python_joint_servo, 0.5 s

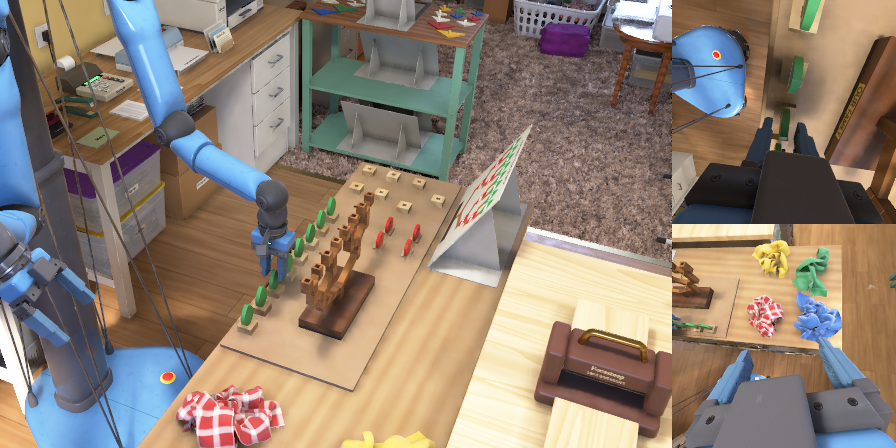R joints 55 0 130 39 -109 -50, 389 -428 344, 61 16 -78, 26 -97 0, 94. L joints -15 13 74 0 -86 105, 495 107 78, 0 0 -100, 100 0 0, 32. Torso joints 842. Base. Camera 1135 -1088 1204, -30 75 -59, 92 39 3
right.servo_j([0.960, -0.004, 2.270, 0.676, -1.910, -0.872])
right.gripper.move(0.094)
left.servo_j([-0.258, 0.219, 1.283, -0.002, -1.504, 1.831])
left.gripper.move(0.032)
torso.move(0.842)
base.move(0.000, 0.000, 0.000)

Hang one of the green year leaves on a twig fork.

left.servo_j([-0.254, 0.223, 1.247, 0.005, -1.463, 1.826])
left.gripper.move(0.000)
